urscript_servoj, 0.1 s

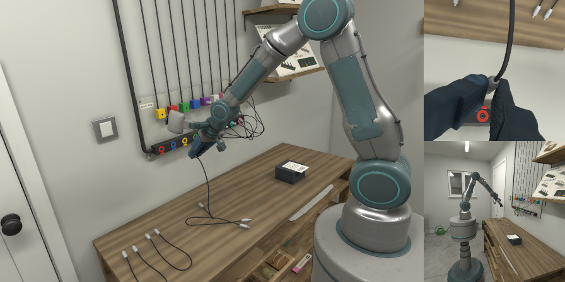R joints -9 15 120 -3 3 22, 629 90 328, 65 10 -75, 10 97 21, 9. Torso joints 247. Base. Camera -81 679 716, 67 -66 -35, -72 -69 -9
servoj([-0.1510, 0.2701, 2.0899, -0.0514, 0.0577, 0.3854])
rq_move(231)
set_torso([0.247])
set_base([0.000, 0.000, 0.0000])

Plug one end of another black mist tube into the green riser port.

servoj([-0.1581, 0.2108, 2.0473, -0.1068, 0.1562, 0.4139])
rq_move(255)
